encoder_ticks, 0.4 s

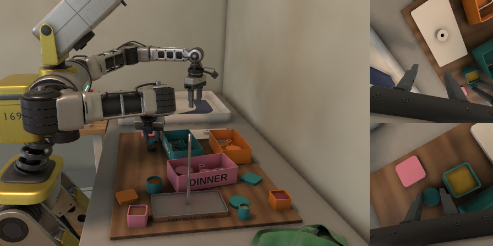R joints 88 -20 -106 80 -104 50 32, 318 267 808, 12 44 -89, 97 -26 0, 36. L joints 103 55 -102 76 -82 91 -20, 511 370 924, 0 0 -100, -66 -76 0, 56. Torso joints 334. Base. Camera 260 -951 1310, 15 93 -34, 99 -15 2
3049,1817,837,2954,869,2622,2414,36,3225,2670,884,2915,1113,3078,1819,56,334,0,0,2048

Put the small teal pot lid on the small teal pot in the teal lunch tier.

3130,1858,929,3008,942,2692,2380,0,3225,2669,884,2915,1113,3078,1819,56,334,0,0,2048
